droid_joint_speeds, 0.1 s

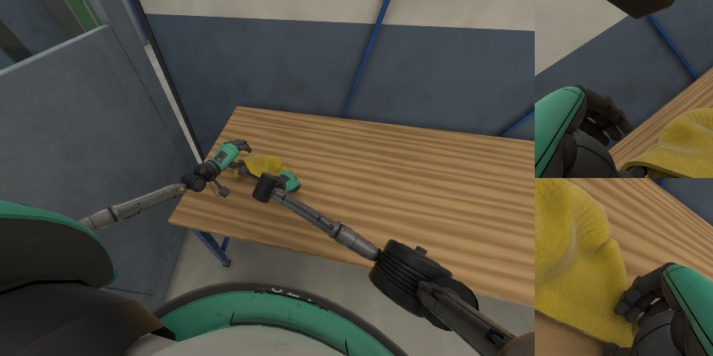R joints 38 4 -70 80 -9 -90 90, 470 43 17, 10 -4 -99, 91 -40 11, 30, tips 14 23 124, 21 68 125, 4 68 125, -12 68 122, -28 69 109. L joints 15 53 -43 95 -108 -14 158, 545 203 94, 66 -31 -68, -62 29 -73, 37, tips 15 -21 124, 21 -73 125, 4 -73 125, -12 -73 122, -28 -75 109. Torso joints 336. Base. Head 12 50. Camera 92 16 586, 60 13 -79, 21 -98 -1

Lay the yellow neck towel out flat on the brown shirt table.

[-0.02, 0.05, -0.04, 0.04, -0.11, 0.05, 0.08, 0.78, 0.000, 0.000, 0.000, 0.000, -0.016, 0.000, 0.000, -0.016, 0.000, 0.000, -0.018, 0.000, 0.000, -0.018, 0.000, 0.00, -0.02, -0.03, -0.02, -0.02, -0.03, 0.00, 0.69, 0.000, -0.017, 0.000, 0.000, 0.016, 0.000, 0.000, 0.020, 0.000, 0.000, 0.018, 0.000, 0.000, 0.025, 0.000, 0.000, 0.000, 0.000, 0.00, 0.00, 0.00]
